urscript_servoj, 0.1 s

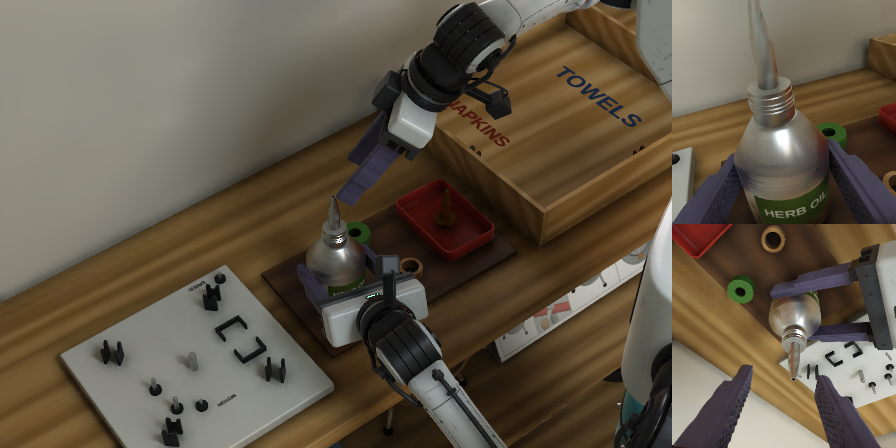R joints 96 31 -82 106 -107 83 -121, 535 -59 1042, 48 17 -86, -29 96 2, 62. L joints 9 -2 -22 104 23 -47 158, 559 -42 877, 71 -60 -37, -64 -76 0, 79. Torso joints 356. Base. Camera 48 831 2013, 35 -60 -72, -88 -47 -3
servoj([1.6800, 0.5424, -1.4291, 1.8557, -1.8653, 1.4405, -2.1053]) # right
rq_move(132) # right
servoj([0.1492, -0.0323, -0.3913, 1.8126, 0.4074, -0.8269, 2.7650]) # left
rq_move(98) # left
set_torso([0.356])
set_base([0.000, 0.000, 0.0000])

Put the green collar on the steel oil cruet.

servoj([1.6845, 0.4927, -1.4258, 1.7022, -1.7780, 1.5444, -1.9608]) # right
servoj([0.1489, -0.0322, -0.3916, 1.8142, 0.4077, -0.8280, 2.7650]) # left
rq_move(117) # left
